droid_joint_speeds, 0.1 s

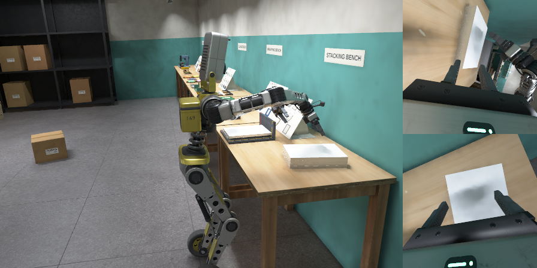R joints 106 14 -117 67 -96 65 -115, 642 -118 166, 48 -15 -86, -16 -98 9, 107. L joints 47 35 -26 85 94 -77 29, 545 136 182, 22 -83 -51, -6 -54 84, 43. Torso joints 402. Base. Camera -162 -1706 700, 9 95 -30, 99 -10 -4

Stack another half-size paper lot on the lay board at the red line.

[-0.21, -0.22, -0.02, -0.28, -0.06, -0.09, 0.03, 0.02, 0.39, -0.56, -0.30, -0.55, -0.26, 0.08, -0.02, 0.61, 0.000, 0.000, 0.000, 0.00]
